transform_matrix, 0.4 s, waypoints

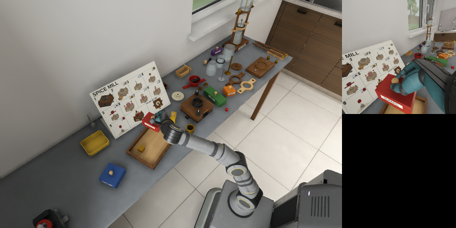R 612 -40 1085, 79 1 -61, 1 -100 -1, 6, tips 13 26 104, 13 52 105, 6 38 53. Base. Camera 265 439 1856, 29 -55 -79, -89 -45 -1
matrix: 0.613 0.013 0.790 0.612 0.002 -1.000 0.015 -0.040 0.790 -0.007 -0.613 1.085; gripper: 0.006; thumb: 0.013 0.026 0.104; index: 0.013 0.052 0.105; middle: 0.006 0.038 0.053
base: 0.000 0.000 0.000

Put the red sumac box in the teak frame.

matrix: 0.615 -0.009 0.788 0.593 -0.012 -1.000 -0.002 0.056 0.788 -0.009 -0.616 0.966; gripper: 0.000; thumb: 0.014 0.032 0.103; index: 0.014 0.045 0.103
